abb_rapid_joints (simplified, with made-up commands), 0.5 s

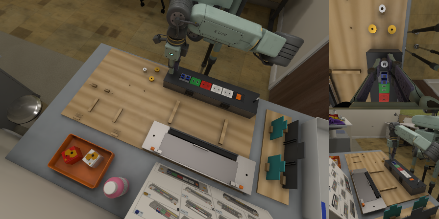R joints -58 105 55 137 53 101 11, 475 -74 97, 0 0 -100, -99 15 0, 15. Torso joints 600. Base. Camera 920 -17 624, -42 -7 -90, -24 97 4
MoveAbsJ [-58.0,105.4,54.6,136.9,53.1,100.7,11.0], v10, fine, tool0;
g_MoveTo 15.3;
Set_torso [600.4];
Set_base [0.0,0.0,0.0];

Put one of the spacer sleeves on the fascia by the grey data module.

MoveAbsJ [-58.1,104.7,56.0,138.1,54.4,99.9,10.8], v30, fine, tool0;
g_MoveTo 10.3;
